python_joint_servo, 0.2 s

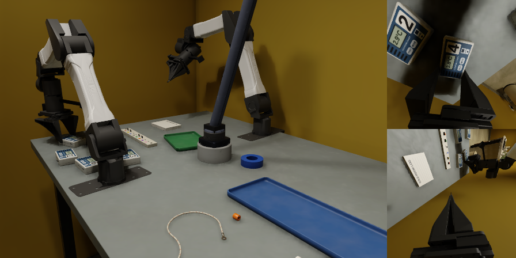R joints 0 22 79 70 36 7, 417 -162 184, 10 80 -59, 1 59 81, 0. L joints 2 35 81 64 90 20, 433 272 21, -1 -1 -100, -32 95 0, 50. Camera -649 635 346, 73 -63 -27, -65 -76 -1
right.servo_j([-0.007, 0.391, 1.380, 1.216, 0.634, 0.126])
right.gripper.move(0.000)
left.servo_j([0.032, 0.617, 1.417, 1.122, 1.563, 0.356])
left.gripper.move(0.050)

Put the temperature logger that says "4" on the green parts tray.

left.servo_j([0.031, 0.617, 1.414, 1.128, 1.563, 0.356])
left.gripper.move(0.039)
